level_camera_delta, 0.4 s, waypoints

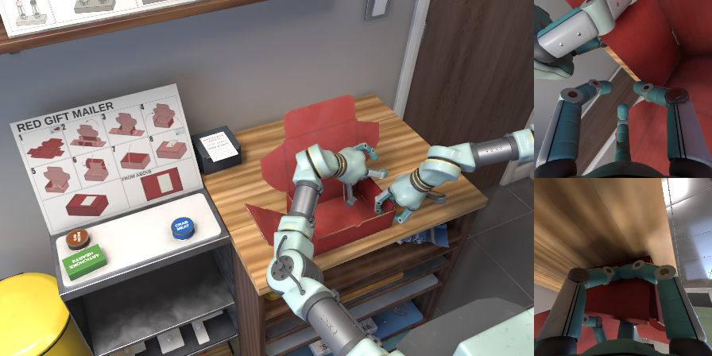R 303 953 868, -39 90 21, -54 -4 -84, 4, tips 0 -8 140, 9 -2 135, -2 13 142. L 276 865 940, 74 48 47, -54 84 -1, 36, tips 0 26 146, 23 -13 146, -23 -13 146. Base. Camera 981, -1 69 72, 100 1 0

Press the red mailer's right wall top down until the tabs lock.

R501513498499500499499t500512492i493503498m523475476 L500527501500500500501t500502501i500500500m499500500 B500500500
